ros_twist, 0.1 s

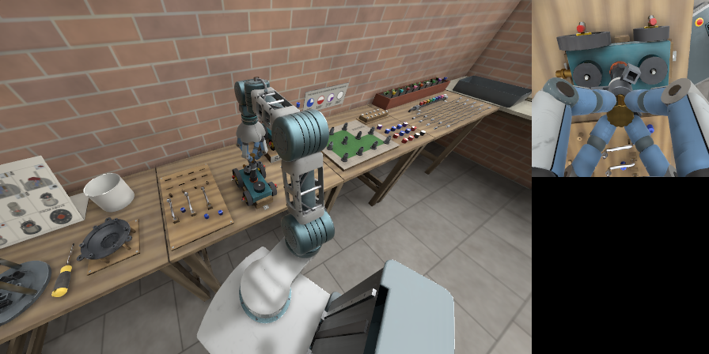R 377 -344 1076, 0 1 -100, -22 98 1, 20, tips 0 -20 154, 20 0 155, 0 19 154, -19 0 155. Base. Head -54 46. Camera -13 98 1560, 40 -56 -72, -81 -59 0

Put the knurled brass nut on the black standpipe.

twist: {linear: {x: 0.001, y: -0.001, z: -0.006}, angular: {x: 0.00, y: 0.00, z: 0.00}}
gripper: {position: 0.005}
thumb: {thumb_x: 0.000, thumb_y: 0.000, thumb_z: 0.000}
index: {index_x: 0.000, index_y: 0.000, index_z: 0.000}
middle: {middle_x: 0.000, middle_y: 0.000, middle_z: 0.000}
ring: {ring_x: 0.000, ring_y: 0.000, ring_z: 0.000}
cmd_vel: {linear: {x: 0.000, y: 0.000}, angular: {z: 0.00}}
head: {pan: 0.00, tilt: 0.00}
